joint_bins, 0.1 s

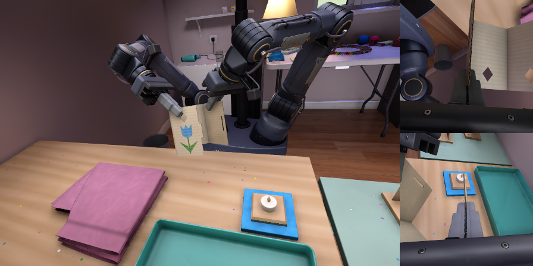R joints 31 21 57 84 12 58 -86, 498 -54 243, 24 80 -54, 93 -3 36, 1. L joints -12 17 21 83 11 81 85, 384 -6 208, -16 -56 -81, 83 -53 20, 1. Torso joints 279. Base. Camera 900 202 463, -76 -38 -53, -38 92 -12

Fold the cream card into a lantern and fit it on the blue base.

123 133 129 123 122 139 122 0 127 131 128 124 126 135 126 0 128 128 128 128
